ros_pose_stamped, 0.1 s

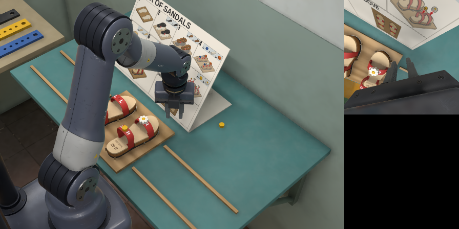R 460 82 96, 3 4 -100, 72 -69 -1, 27. Base. Camera -180 -645 1176, 44 50 -75, 76 -65 0
pose: {position: {x: 0.4600, y: 0.0824, z: 0.0960}, orientation: {x: -0.920, y: -0.391, z: -0.024, w: 0.013}}
gripper: {position: 0.0267}
base: {forward: 0.0000, left: 0.0000, turn_left: 0.000}

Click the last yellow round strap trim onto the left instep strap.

pose: {position: {x: 0.4957, y: 0.0344, z: 0.0824}, orientation: {x: -0.844, y: -0.534, z: -0.045, w: 0.028}}
base: {forward: -0.0001, left: 0.0000, turn_left: 0.000}
